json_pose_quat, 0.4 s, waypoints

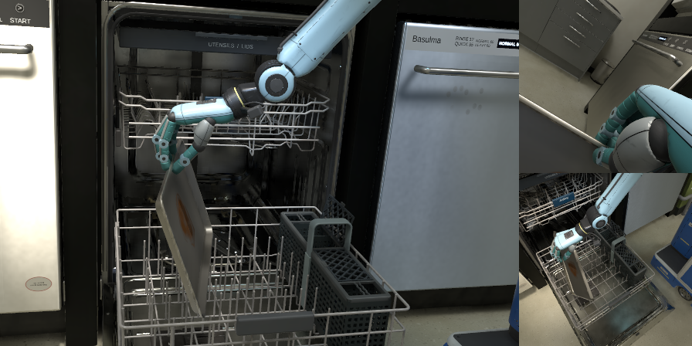R 435 907 394, 7 32 -94, 19 93 33, 1, tips 18 48 148, 25 66 148, 5 68 148, -15 68 144, -33 66 130. Camera -684 1037 725, 92 -26 -29, -24 -97 8
{"arm": {"position": [0.435, 0.907, 0.394], "rotation": [0.018, 0.101, 0.981, 0.165], "gripper": 0.001, "thumb": [0.018, 0.048, 0.148], "index": [0.025, 0.066, 0.148], "middle": [0.005, 0.068, 0.148], "ring": [-0.015, 0.068, 0.144], "little": [-0.033, 0.066, 0.130]}}

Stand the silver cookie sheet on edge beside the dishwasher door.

{"arm": {"position": [0.434, 0.930, 0.423], "rotation": [0.018, 0.053, 0.948, 0.312], "gripper": 0.000, "thumb": [0.021, 0.075, 0.136], "index": [0.024, 0.054, 0.143], "middle": [0.005, 0.063, 0.146], "ring": [-0.014, 0.068, 0.143]}}
